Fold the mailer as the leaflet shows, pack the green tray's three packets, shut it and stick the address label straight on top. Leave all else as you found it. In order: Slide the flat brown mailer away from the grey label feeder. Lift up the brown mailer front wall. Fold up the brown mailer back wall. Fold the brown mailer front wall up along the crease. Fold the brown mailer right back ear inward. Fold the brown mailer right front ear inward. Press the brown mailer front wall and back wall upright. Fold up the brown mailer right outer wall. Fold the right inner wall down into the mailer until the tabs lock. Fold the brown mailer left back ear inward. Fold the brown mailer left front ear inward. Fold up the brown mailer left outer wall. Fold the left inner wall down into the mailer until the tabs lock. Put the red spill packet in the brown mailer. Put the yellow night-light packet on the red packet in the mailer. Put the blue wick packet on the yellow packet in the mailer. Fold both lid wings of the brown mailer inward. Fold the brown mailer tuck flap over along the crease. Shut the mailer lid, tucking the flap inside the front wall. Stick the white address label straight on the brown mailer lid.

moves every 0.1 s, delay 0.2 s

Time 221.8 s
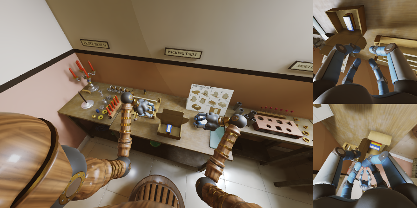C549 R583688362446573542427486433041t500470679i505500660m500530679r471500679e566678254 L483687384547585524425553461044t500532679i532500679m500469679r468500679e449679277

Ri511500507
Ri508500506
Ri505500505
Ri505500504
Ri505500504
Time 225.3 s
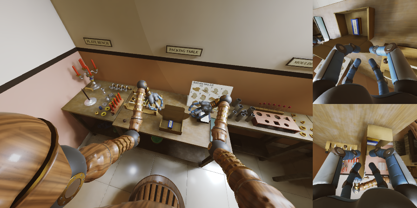C549 R579700393426567504451450428044t500468679i532500679m500532679r468500679e586654295 L504699407548587490422537449044t500532679i532500679m500469679r468500679e460663313

R492506500498500501500 L504508498498500501500
R497501499
L499498498500500500500
hold
hold
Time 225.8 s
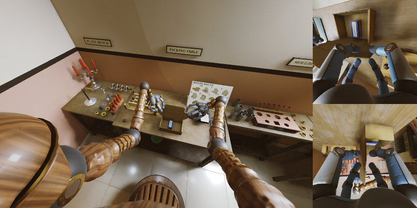C549 R575704393425566500452446431044t500468679i532500679m500532679r468500679e585653296 L506704406546587486422533447044t500532679i532500679m500469679r468500679e461662313

hold
Rt500505500i495500500m500495500r505500500 Lt500495500i495500500m500505500r505500500
hold
Rt500505500i495500500m500495500r506500500 L500499499t500495500i494500500m500505500r505500500
Rt500505500i495500500m500494500r506500500 Lt500495500i494500500m500506500r505500500
Rt500505500i495500500m500495500r506500500 Lt500495500i494500500m500506500r505500500
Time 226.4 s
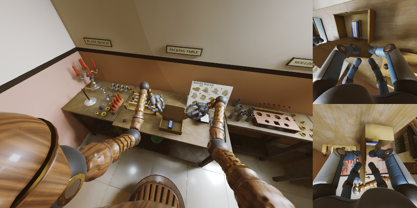C549 R575704393425567501452446431036t500473679i528500679m500528679r472500679e585653296 L506704406546588486422533447036t500528679i528500679m500473679r472500679e461662313

Rt500505500i494500500m500494500r506500500 Lt500495500i494500500m500506500r506500500
Rt500505500i494500499m500494499r506500499 Lt500495500i494500500m500506500r506500500
Rt500505500i494500499m500494499r506500499 Lt500495500i494500499m500506499r506500499
Rt500505500i495500500m500494500r506500500 Lt500495500i493500499m500506499r506500499
Rt500505500i496500500r505500500 Lt500495500i494500500m500506500r505500500
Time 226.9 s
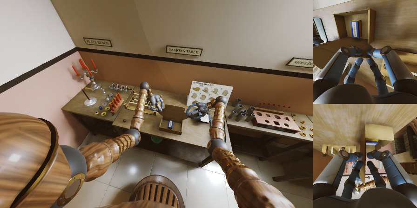C549 R575704393425567501452446431020t500481679i520500679m500520679r481500679e585653296 L506704406546588486422533447020t500520679i519500680m500481679r480500679e461662314

Rt500505500i495500500m500495500r505500500 Lt500495500i495500500m500505500r505500500
Rt500505500i495500500m500494500r506500500 Lt500495500i499500500m500501500r505500500
Ri499500500m500496500r501500500 Lt500500499i500500499r506500500
Rt500510494i484500490m500484490r516500490 Lt500494496i489500494m500511494r509500495
Rt500520485i469500477m500469476r531500476 Lt500483489i473500483m500527483r524501483
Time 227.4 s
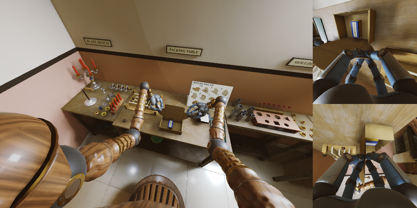C549 R575704393425567501451446431008t500487680i515500680m500514680r487500680e585653296 L506704407546588486422533447009t500514680i514500680m500485680r486500680e461662314

Rt500528478i460499467m499460466r540500466 Lt500473481i461500470m500539470r536501470
Rt500526480i463499469m499462468r538500468 Lt500472480i460499468m501540468r538501468
Rt500525481i464499470m499463469r537501469
Ri464498471 Li462499469
Rm498463470 Lt500474481
hold
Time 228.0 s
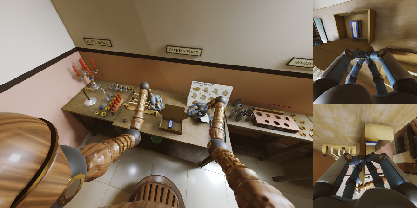C549 R575704393425566501452446431002t500490677i512501677m501511678r490500677e585653296 L506704406546587486422533447003t500511677i510501678m499489678r489499678e461662313

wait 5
R499498495500508499500 L498498496500492500500
R498498492500516499500 L498498493500485500500i462498470r537502468
R497498488500519500500 L498498490500482500500
R497498489500519500500i464497472r537501470 L498498491501482500500
R496499490500518500500 L499499492501482500500
R496499491500518500500 L500500493500482500500
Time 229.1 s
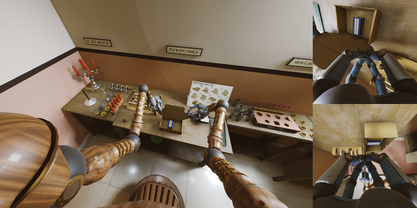C549 R574703390429567520434447446002t500490677i512501677m501511678r490500677e579665282 L506704404548588499438533429003t500511677i511501678m500489678r489499678e461668304

R496500491500519500500m497463470 L500500492500482500500
R496499491500519501500 L500500490501482499500
R495499490501518501500 L500500489503482499500i462496469m501538469r538503468
R494499490502518500500 L500501488504483499500
R494501490503519500500 L501501488505483498500
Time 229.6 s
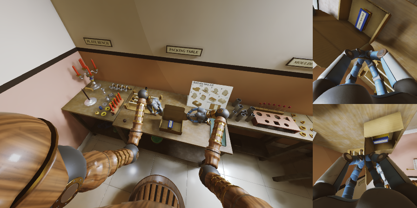C549 R572703386440567543420447472002t500490677i512500677m501511678r490500677e571675262 L506704400546587517465535413002t500511677i511501678m500489678r489499678e459674290

R493501489504519500500m496463469 L502502488505483497500
R492502488505518500500 L502502488505483497500
R491502489506518500500 L502502488505483497500
R490503489506518500500 L503501489504482498500
R490502490506518500500 L504501491503482498500
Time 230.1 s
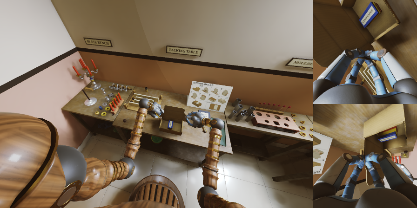C549 R569704382460564566414449497002t500489677i512500677m501511677r490500677e566681238 L507705395541583538496544410002t500511677i511501678m500489678r489499678e454680272

R490501492505518500500 L505500493502482497500t500475482i462495470m502538469
R489501494504518501500i465497472m495463469 L506500494501482497500
R489501495503518502500 L506500494501482497500
R488502496502518502500 L507501493501483497500r538504467
R485502497504516502500 L508502491503483496500
